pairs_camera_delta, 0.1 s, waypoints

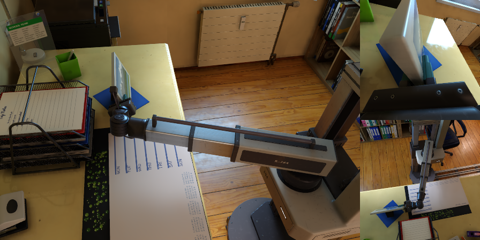R -231 -81 1246, -7 -55 83, 92 -35 -15, 14. Camera 959, 3 -68 -74

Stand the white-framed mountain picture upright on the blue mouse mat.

position x=-1 y=+9 z=+10 rotation rx=+0.7 ry=-0.1 rz=-0.1 grip=-14
